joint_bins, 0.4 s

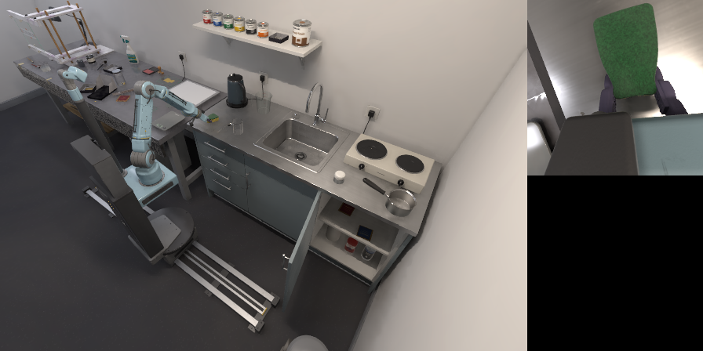R joints -33 30 -28 116 -17 -7 38, 628 74 409, 68 -5 -73, -7 -100 0, 41. Torso joints 459. Base. Camera -367 -1365 1558, 52 46 -72, 66 -76 -1

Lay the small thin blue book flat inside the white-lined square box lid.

119 131 124 126 133 130 129 254 128 128 128 128
